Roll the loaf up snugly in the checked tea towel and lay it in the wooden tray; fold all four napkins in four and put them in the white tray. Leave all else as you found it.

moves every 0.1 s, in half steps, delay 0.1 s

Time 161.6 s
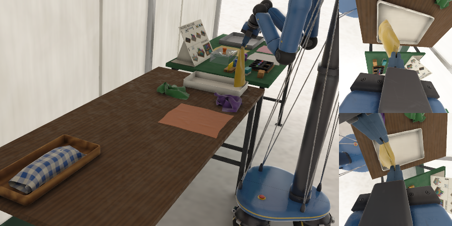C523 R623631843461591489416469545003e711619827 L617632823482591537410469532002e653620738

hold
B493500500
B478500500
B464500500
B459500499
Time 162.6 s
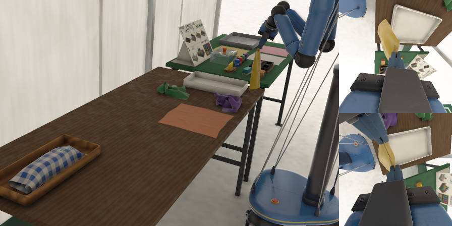C523 R642631835460591490417468545003e729619819 L636631815481591537411468532002e671620731

hold
hold
hold
hold
hold
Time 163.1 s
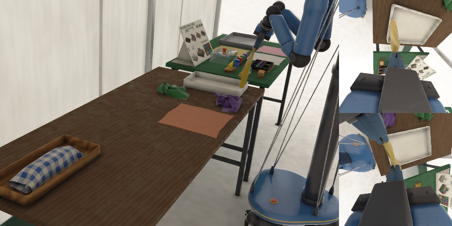C523 R641631835460591490417469545003e728619820 L635631815481591537411469532002e670620731

hold
hold
B500500500
hold
hold
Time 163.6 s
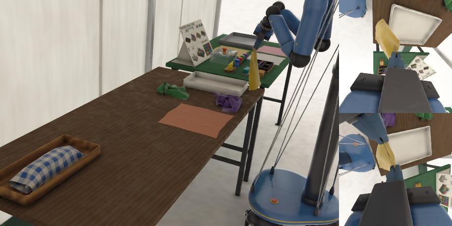C523 R640632836461591489416469546003e728619820 L633632816482591537410470532002e671620731

hold
hold
hold
R496510501e500508500 L496510501e500508500
R498524501e500524500 L498524501e500524500
